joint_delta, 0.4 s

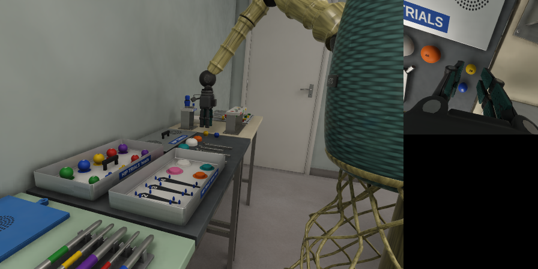R joints 142 46 -11 108 -55 -33 18, 591 -584 68, -1 0 -100, -15 -99 0, 40. Torso joints 705. Base. Camera 403 613 320, 17 -95 -25, -98 -18 4

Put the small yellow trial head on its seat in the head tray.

R451501513487492532508500 B500500500
